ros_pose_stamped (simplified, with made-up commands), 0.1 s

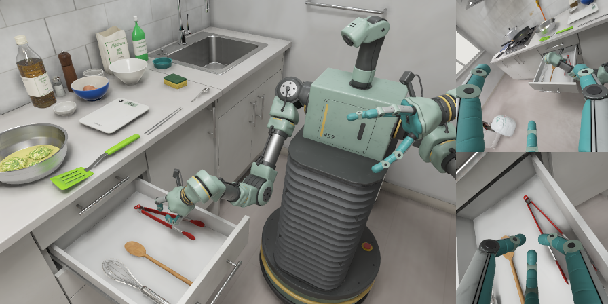R 534 -418 109, 3 -65 -76, -48 66 -58, 25, tips 0 -21 147, 18 10 147, -17 10 146. L 381 91 511, 57 -76 -32, -81 -58 -8, 142, tips 0 82 147, 71 -41 147, -71 -41 147. Camera 1053 147 905, -68 -43 -60, -53 85 0
right_pose: {position: {x: 0.5340, y: -0.4181, z: 0.1093}, orientation: {x: 0.236, y: -0.908, z: 0.338, w: 0.074}}
right_gripper: {position: 0.0247}
right_thumb: {thumb_x: 0.0000, thumb_y: -0.0206, thumb_z: 0.1467}
right_index: {index_x: 0.0176, index_y: 0.0105, index_z: 0.1465}
right_middle: {middle_x: -0.0174, middle_y: 0.0098, middle_z: 0.1464}
left_pose: {position: {x: 0.3814, y: 0.0906, z: 0.5108}, orientation: {x: 0.712, y: -0.394, z: 0.531, w: 0.237}}
left_gripper: {position: 0.1421}
left_thumb: {thumb_x: 0.0000, thumb_y: 0.0820, thumb_z: 0.1466}
left_index: {index_x: 0.0711, index_y: -0.0411, index_z: 0.1465}
left_middle: {middle_x: -0.0711, middle_y: -0.0411, middle_z: 0.1465}

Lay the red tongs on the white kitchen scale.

right_pose: {position: {x: 0.5305, y: -0.4395, z: 0.0839}, orientation: {x: 0.242, y: -0.907, z: 0.333, w: 0.089}}
right_gripper: {position: 0.0253}
right_thumb: {thumb_x: 0.0000, thumb_y: -0.0209, thumb_z: 0.1466}
right_index: {index_x: 0.0177, index_y: 0.0106, index_z: 0.1465}
right_middle: {middle_x: -0.0178, middle_y: 0.0098, middle_z: 0.1461}
left_pose: {position: {x: 0.3814, y: 0.0907, z: 0.5107}, orientation: {x: 0.712, y: -0.395, z: 0.531, w: 0.237}}
